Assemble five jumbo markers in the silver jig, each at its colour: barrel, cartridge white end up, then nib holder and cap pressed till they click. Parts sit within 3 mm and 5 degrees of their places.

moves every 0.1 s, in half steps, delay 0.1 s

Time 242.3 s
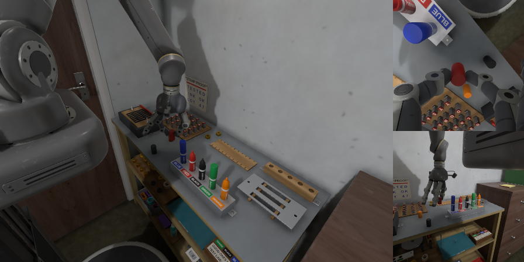C533 R478607416495600501401495512019t500477676i530604672m500520678r470603672e430457402

R544434442498492501500
R554452432499492498500i500497502r500496502
R559472425499492498500i500495502r500497501
R556494425498492501500
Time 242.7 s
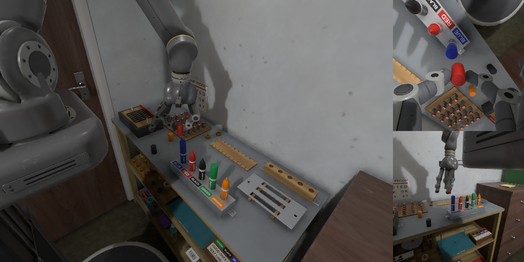C533 R490594401495600501400495504019t500477676i530601674m500520678r470597676e435445390

R552512433498494501500i500498501r500498501
R540524447499496498500i500497501
R524526469
R509520486
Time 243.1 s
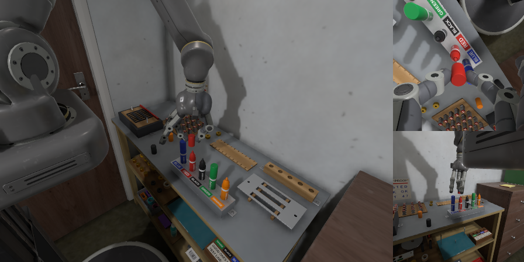C533 R499597390495600500400495501019t500477676i530597676m500520678r470595676e444447390

R504510495
R500502500500500500500
hold
hold
R500500500
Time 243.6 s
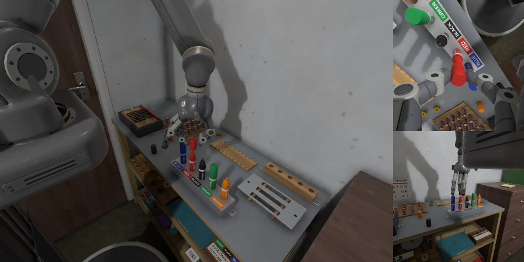C533 R499599389495600500400495501019t500477676i530594676m500520678r470595676e447449391

hold
R499510498
R499520498
R499526498
R502528499
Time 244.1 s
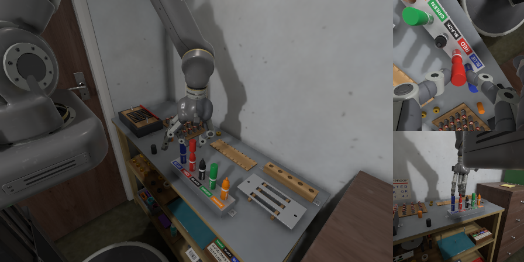C533 R499602388495600500400495501019t500477676i530594676m500520678r470595676e449451393

R500528500
R500526500
R500520500
R500514500
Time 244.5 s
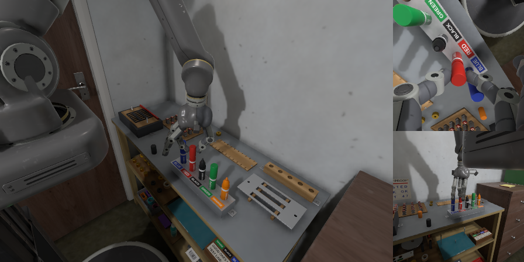C533 R499608388495600500400495501019t500477676i530594676m500520678r470595676e453454395

R500508500
hold
hold
Rt500506498m500491497
